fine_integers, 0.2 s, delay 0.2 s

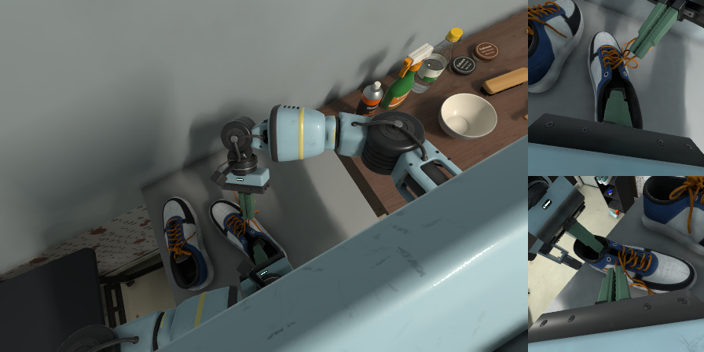R 473 -22 116, -58 44 -68, 73 66 -20, 3. L 385 13 93, 68 -11 -73, -14 -99 2, 0. Base. Camera 307 -37 744, 33 -11 -94, -59 -80 -11
47256,-2155,11561,-10374,-20851,-1826,302,38538,1324,9322,28495,-1822,11276,0,0,0,0

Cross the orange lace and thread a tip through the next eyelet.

47129,-1434,10928,-9743,-21008,-1604,598,38548,1341,9310,28495,-1820,11272,45,1,-2,0
